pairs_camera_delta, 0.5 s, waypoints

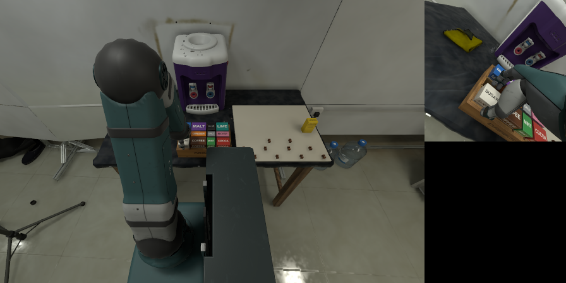R -133 -5 858, -1 61 79, 2 -79 61, 59, tips 15 10 125, 24 83 125, 6 84 125. Base. Head -90 52. Camera 1533, 0 -61 -79

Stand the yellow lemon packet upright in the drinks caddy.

position x=-1 y=-54 z=-11 rotation rx=-0.2 ry=-0.2 rz=-0.2 grip=+1 thumb thumb_x=+0 thumb_y=+0 thumb_z=+0 index index_x=-1 index_y=+1 index_z=+0 middle middle_x=+0 middle_y=+0 middle_z=+0 | head pan=+0.1 tilt=+0.0
